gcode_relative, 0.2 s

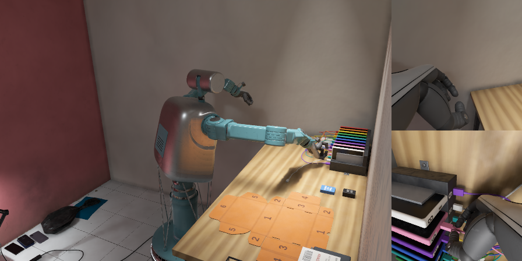R 731 -357 84, 100 4 0, 0 0 -100, 3, tips 18 34 106, 18 60 108, 6 43 72. L 536 126 249, 47 -39 -79, -64 -76 0, 6, tips 18 -32 107, 18 -62 108, 6 -43 74. Base. Camera -481 -1618 804, 32 89 -34, 94 -35 -5

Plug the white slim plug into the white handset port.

T1 G91 G1 X0.0 Y0.0 Z0.0 A0.0 B0.0 C0.0 S3.3
T1 M100 (thumb) -0.5 1.5 -0.4
T1 M100 (index) 0.6 -3.0 0.1
T2 G91 G1 X0.0 Y0.0 Z0.0 A0.0 B0.0 C0.0 S5.5
